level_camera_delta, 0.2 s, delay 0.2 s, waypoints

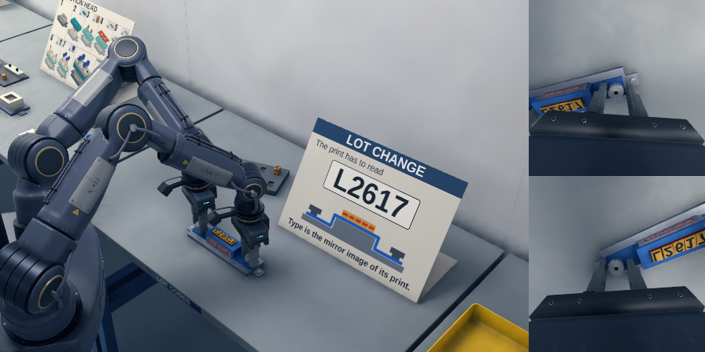R -32 1114 1216, 0 100 0, -44 0 90, 32. L -162 1114 1339, 0 100 0, -45 0 90, 32. Base. Camera 1150, 0 58 81, 100 0 0

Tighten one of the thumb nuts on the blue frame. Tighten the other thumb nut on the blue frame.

R500500500500492500500 L500500500500492500500 B500500500
